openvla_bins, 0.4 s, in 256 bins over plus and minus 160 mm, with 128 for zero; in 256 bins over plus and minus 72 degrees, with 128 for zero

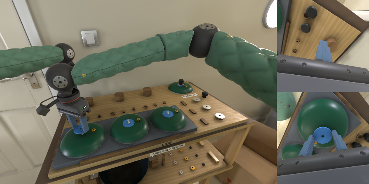R -229 137 498, 4 88 47, -92 -16 37, 50. L -330 6 678, 5 88 47, -52 -38 76, 0. Base. Camera 455, -4 -88 -47

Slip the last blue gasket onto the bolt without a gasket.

128 136 132 128 128 128 108 128 128 128 128 128 128 0 128 128 128
